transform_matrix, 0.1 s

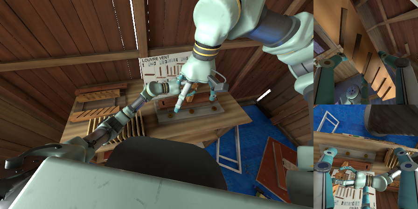R 378 -64 342, 0 0 -100, 0 100 0, 142, tips 0 -82 147, 71 41 147, -71 41 147. L 582 -119 225, 36 -93 0, 93 36 0, 77, tips 0 42 150, 37 -28 147, -43 -29 148. Base. Camera 100 12 628, 60 10 -80, 16 -99 0
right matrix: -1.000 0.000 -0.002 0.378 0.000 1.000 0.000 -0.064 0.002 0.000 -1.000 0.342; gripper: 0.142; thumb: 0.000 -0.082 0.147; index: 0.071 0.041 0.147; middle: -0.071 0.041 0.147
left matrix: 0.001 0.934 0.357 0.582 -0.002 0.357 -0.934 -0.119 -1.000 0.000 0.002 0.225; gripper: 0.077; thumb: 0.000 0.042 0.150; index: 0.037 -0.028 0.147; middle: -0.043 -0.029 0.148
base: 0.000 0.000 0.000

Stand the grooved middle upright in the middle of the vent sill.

right matrix: -1.000 0.000 -0.002 0.378 0.000 1.000 -0.002 -0.064 0.002 -0.002 -1.000 0.342
left matrix: 0.001 0.934 0.357 0.582 -0.001 0.357 -0.934 -0.119 -1.000 0.001 0.002 0.219; gripper: 0.062; thumb: 0.000 0.022 0.146; index: 0.034 -0.015 0.146; middle: -0.044 -0.020 0.147
